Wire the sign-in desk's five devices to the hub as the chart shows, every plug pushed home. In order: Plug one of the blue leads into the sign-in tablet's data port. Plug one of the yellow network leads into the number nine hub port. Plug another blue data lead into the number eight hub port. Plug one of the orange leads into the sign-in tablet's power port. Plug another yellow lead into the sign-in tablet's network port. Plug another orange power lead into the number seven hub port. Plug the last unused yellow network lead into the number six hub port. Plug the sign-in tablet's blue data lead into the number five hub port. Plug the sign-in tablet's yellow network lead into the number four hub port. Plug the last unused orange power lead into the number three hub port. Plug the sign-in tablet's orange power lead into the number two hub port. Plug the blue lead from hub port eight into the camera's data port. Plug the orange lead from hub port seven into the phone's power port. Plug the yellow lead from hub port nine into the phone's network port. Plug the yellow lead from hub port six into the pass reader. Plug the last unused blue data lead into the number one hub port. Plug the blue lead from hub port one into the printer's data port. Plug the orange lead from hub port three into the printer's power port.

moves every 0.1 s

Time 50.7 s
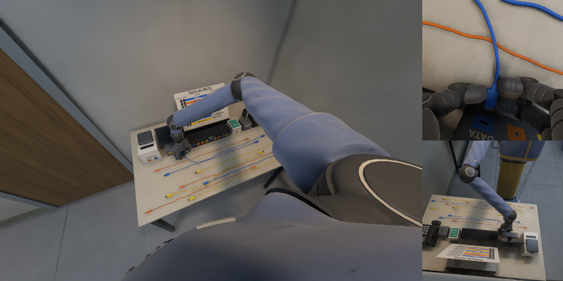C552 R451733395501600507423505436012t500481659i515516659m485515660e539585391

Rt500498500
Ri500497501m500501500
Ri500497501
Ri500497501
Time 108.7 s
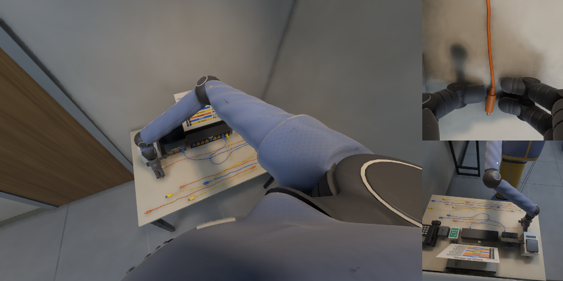C552 R410733362494600503546505411016t500481659i515519659m485518660e501584382

R500503500t500503500i500496501m500495500
Rt500503499m500495500
Rt500504500i500497502m500496501
Ri500497502m500496501
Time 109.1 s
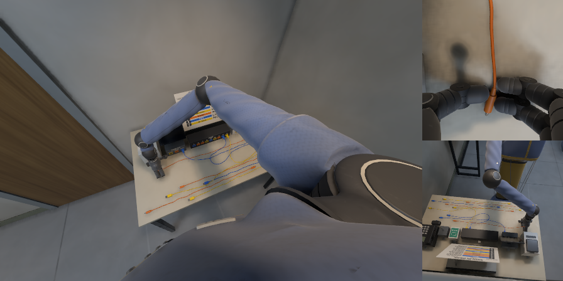C552 R411733362494600503546505411007t500484659i515515658m485513660e501584382

Rt500499500i500497502m500501501
Ri500497502m500501500
Ri500497501
Rt500499500i500497501
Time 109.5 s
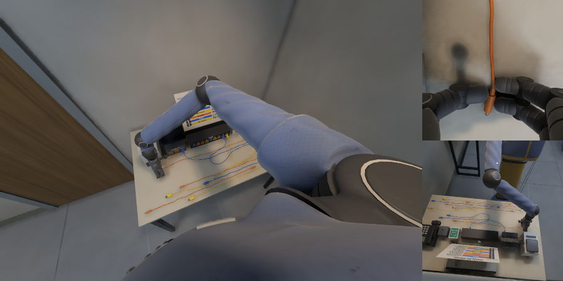C552 R410733362494600503546505411007t500483658i515511658m485513659e501584382

Ri500497501
Ri500497502
Ri500497502
Ri500497502
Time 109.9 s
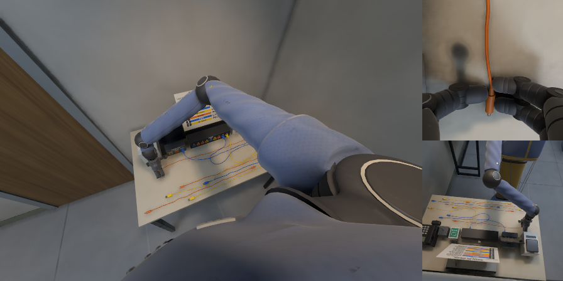C552 R410733362494600503546506411006t500482658i515508659m485513659e501584382

Ri500497502
Ri500497501
Ri500497501
Ri500497501
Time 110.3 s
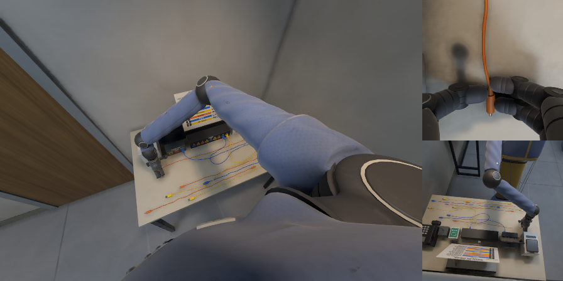C552 R410733362494600503546506411005t500482658i515505659m485513659e501584382

Rt500506498i500498500m500497499
Rt500513494i500494496m500492496
Rt500518489i500489493m500486493
Rt500517490
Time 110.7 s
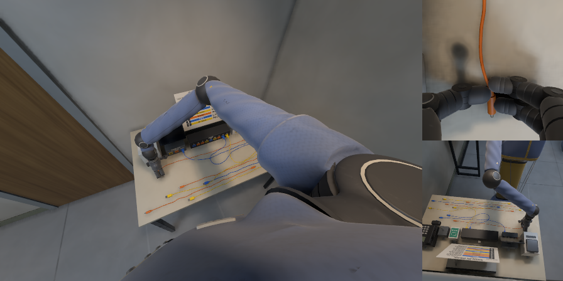C552 R411734362494600503546506411000t500486657i515503658m485512659e501584382

Ri500489494
Rm500486494
Ri500489494
hold
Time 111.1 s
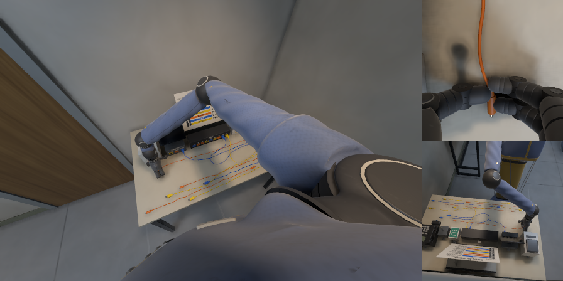C552 R410734362493600503546506411000t500487657i515503658m485512659e501584382

hold
hold
hold
hold
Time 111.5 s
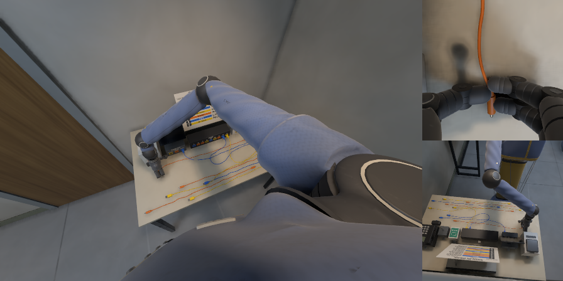C552 R410734362493600503546506411000t500487657i515503658m485512659e501584382

hold
hold
R500499499
R501495499
R500488499t500516490i500489494m500485493
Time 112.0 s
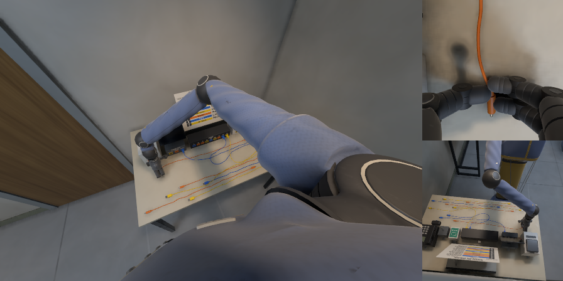C552 R411732362494600503546506411000t500486658i515503658m485512660e502584382

R500481498t500513492i500491495m500488494
R500476498t500510495i500494498m500490496
R500473499t500508496i500496498m500492497
R500480499t500509495e500486503
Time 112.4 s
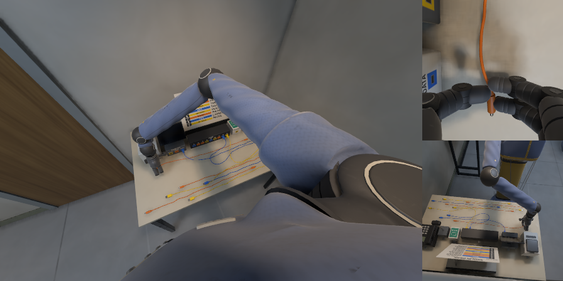C552 R411722362493600503546506411000t500486659i515503659m485512661e504578384

R499491499i500494497m500491496
Rt500509495i500495497
hold
hold
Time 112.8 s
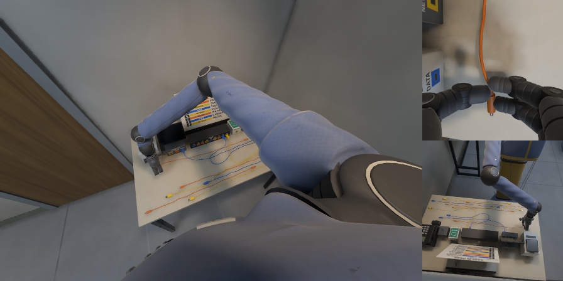C552 R411722362494600503546506411000t500486659i515503659m485512661e503576384

R501493499500505500500
R504484500501512501500
R506479501502516501500i500494497
R507479502502517501500t500511494i500493496m500490495
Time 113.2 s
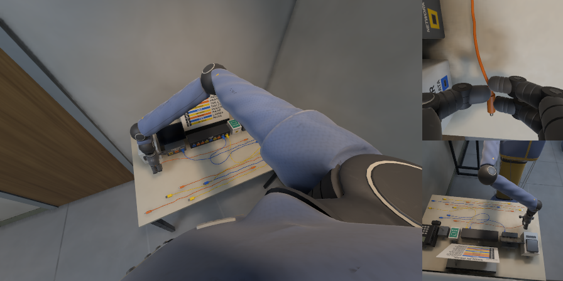C552 R413716362493600506532508406000t500486659i515503659m485512661e507574386

R507479502502517500500t500513492i500491495m500488494
R509481504502518500500t500514491i500491494m500487493
R510482504502518500500t500515491i500490494
R513484505502517500500m500486493
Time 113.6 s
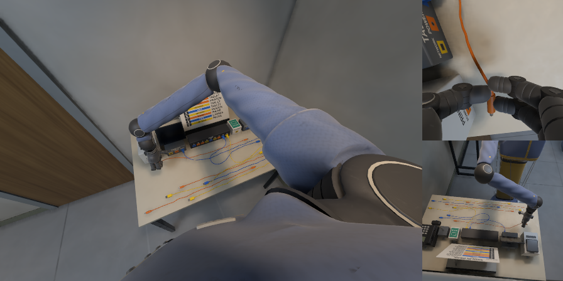C552 R417707365494599511502511401000t500486659i515503659m485512661e511572388

R515487506502517500500t500515490m500486492e509494504
R517490507502518499500t500516490i500489493
R517492507502517499500t500516489m500485492
R518495508502517499500t500517489i500488493
